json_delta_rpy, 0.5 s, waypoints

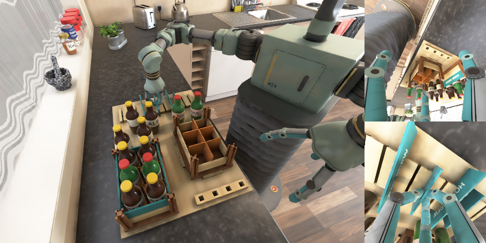R 404 -436 50, 0 0 -100, -92 40 0, 0, tips 0 -12 146, 5 4 145, -5 4 145. L 410 163 242, 3 -34 -94, 83 53 -17, 142, tips 0 82 147, 71 -41 147, -71 -40 147. Base. Camera 743 155 607, -45 -53 -72, -75 66 -2

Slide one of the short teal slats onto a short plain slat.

{"right": {"position": {"x": 0.8, "y": 2.6, "z": 31.9}, "rotation": {"roll": 0.1, "pitch": 0.1, "yaw": 0.7}, "grip": 0.24, "thumb": {"thumb_x": 0.0, "thumb_y": 27.5, "thumb_z": -18.4}, "index": {"index_x": -30.7, "index_y": -18.0, "index_z": -29.5}, "middle": {"middle_x": 30.7, "middle_y": -19.2, "middle_z": -29.8}}, "left": {"position": {"x": -0.2, "y": 0.2, "z": 0.0}, "thumb": {"thumb_x": 0.0, "thumb_y": -0.1, "thumb_z": 0.1}, "index": {"index_x": 0.7, "index_y": -0.1, "index_z": 0.3}, "middle": {"middle_x": -0.4, "middle_y": -0.1, "middle_z": -0.1}}, "base": {"forward": 0.0, "left": 0.2, "turn_left": 0.0}}
